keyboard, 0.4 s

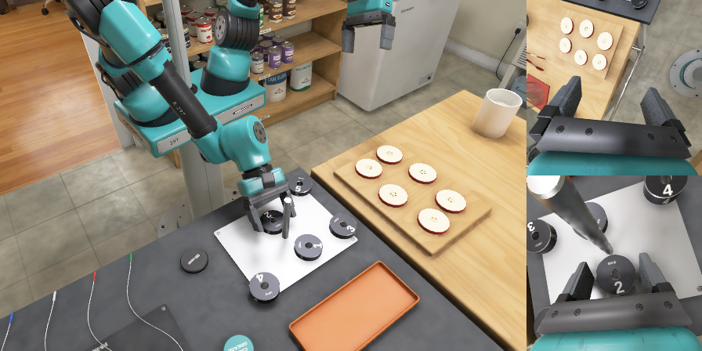R 22 653 519, 33 72 -61, -88 0 -48, 72. L 249 421 867, -3 83 -56, -68 39 62, 94. Camera 676, 0 71 71, 100 0 0

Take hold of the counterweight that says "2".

R> x25
